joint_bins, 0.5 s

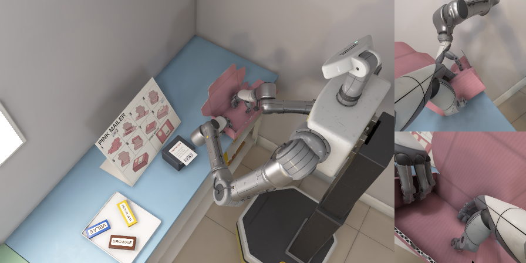R joints -1 18 -34 105 -7 -63 38, 503 -183 816, 0 0 -100, 100 5 0, 49, tips 13 18 134, 25 84 135, 6 83 135, -11 84 131. L joints 22 19 -43 84 81 -55 -68, 499 -33 806, -2 -37 -93, 5 93 -37, 10, tips 17 -38 132, 29 -63 134, 7 -65 134, -10 -66 131. Torso joints 891. Base. Camera -19 916 2527, 31 -42 -85, -80 -60 1

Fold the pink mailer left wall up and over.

127 126 128 116 125 140 129 123 128 128 128 128 128 128 128 128 128 128 128 128 128 128 128 128 128 128 128 1 127 129 129 127 130 127 128 128 128 128 128 128 128 128 128 128
